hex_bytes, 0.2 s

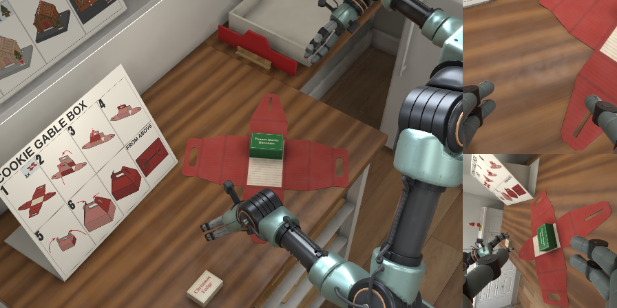R 203 1214 1372, -68 50 -54, 15 81 56, 69, tips 0 -44 146, 12 42 146, -12 42 146. L -5 1337 936, -27 83 49, 86 -2 51, 102, tips 0 60 145, 12 -59 147, -12 -59 147. Base. Camera 2280, 0 76 65, 100 0 0

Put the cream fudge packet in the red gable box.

80080080080080080072D8008008008008008008008008006D161873B8D57B86D02F4800800800800800800800800800800800800
